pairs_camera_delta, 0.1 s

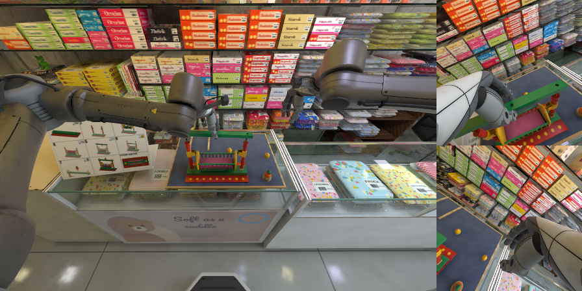R 267 -109 551, 0 73 68, 0 -68 73, 33, tips 15 26 134, 26 75 136, 6 75 135, -11 44 71. L -11 -48 559, 25 74 63, 2 64 -76, 17, tips 16 -34 134, 25 -67 135, 7 -67 135, -11 -47 60. Base. Head 0 43. Camera 1478, 0 -73 -68

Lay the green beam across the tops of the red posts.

R: position x=+0 y=+0 z=+0 grip=+1 thumb thumb_x=+0 thumb_y=+0 thumb_z=+0 middle middle_x=+0 middle_y=+1 middle_z=+0 ring ring_x=+0 ring_y=+0 ring_z=+0 | L: position x=+0 y=+3 z=+3 rotation rx=-0.2 ry=-0.2 rz=+0.3 grip=-15 thumb thumb_x=+1 thumb_y=-15 thumb_z=-4 index index_x=-1 index_y=+7 index_z=-2 middle middle_x=-1 middle_y=+6 middle_z=-2 ring ring_x=+0 ring_y=+0 ring_z=+0 | base forward=+0 left=+0 turn_left=+0.0 | head pan=+0.2 tilt=+0.0
